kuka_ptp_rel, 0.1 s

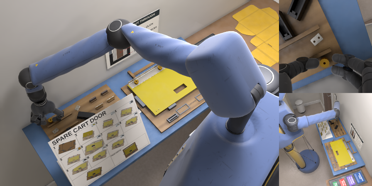R joints 79 6 -108 62 -69 -2 102, 874 44 19, 2 -2 -100, 70 71 0, 28, tips 0 -26 159, 15 24 160, -15 25 160. Torso joints 910. Base. Camera 17 407 1402, 35 -46 -81, -79 -62 1

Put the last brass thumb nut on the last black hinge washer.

PTP_REL {A1 -0.14, A2 -0.12, A3 -0.05, A4 -0.31, A5 0.11, A6 0.00, A7 -0.16}
